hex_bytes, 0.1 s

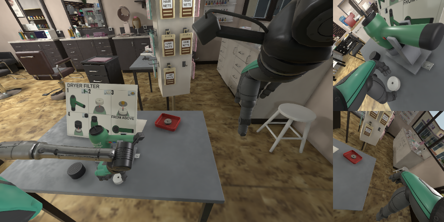R 158 186 239, 0 100 0, 37 0 93, 96, tips 15 -12 123, 21 106 124, 4 106 125, -13 107 122, -28 104 102. L -224 510 279, 0 100 -2, 91 0 -41, 53, tips 15 -12 124, 24 -80 125, 6 -81 125, -10 -41 66, -21 -39 60. Base. Camera 542, -3 59 81, 100 5 0

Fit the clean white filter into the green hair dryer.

80080080080080080000080080080080080080080080080080080080080080080080480182F800800800726800800800800800800800800800800800800800800800800800800
